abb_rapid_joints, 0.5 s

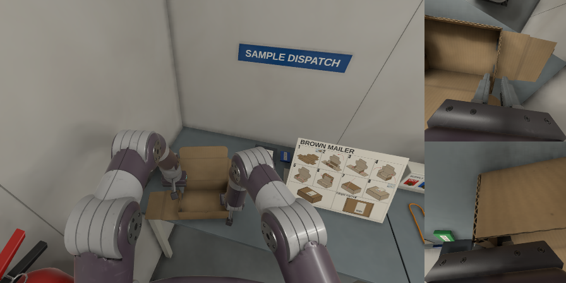R joints -21 63 19 92 22 -29 -7, 528 -55 28, 57 2 -82, -8 100 -3, 13. L joints -2 41 34 78 1 20 2, 514 173 102, 14 -1 -99, -3 100 -2, 26. Torso joints 773. Base. Camera 20 4 873, 72 3 -69, 4 -100 0
T_ROB_R: MoveAbsJ [-20.7,63.1,18.5,92.4,22.0,-28.9,-6.7], vmax, fine, tool0;
T_ROB_R: g_MoveTo 13.4;
T_ROB_L: MoveAbsJ [-1.7,40.9,33.6,77.7,1.3,19.6,2.4], vmax, fine, tool0;
T_ROB_L: g_MoveTo 25.7;
Set_torso [773.3];
Set_base [0.0,0.0,0.0];

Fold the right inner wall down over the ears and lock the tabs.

T_ROB_R: MoveAbsJ [-22.4,66.9,17.4,90.1,30.3,-30.2,-14.3], vmax, fine, tool0;
T_ROB_R: g_MoveTo 28.7;
T_ROB_L: MoveAbsJ [-1.7,40.9,33.2,77.5,1.3,20.6,2.4], vmax, fine, tool0;
Set_torso [772.0];
Set_base [-0.1,-0.1,0.0];
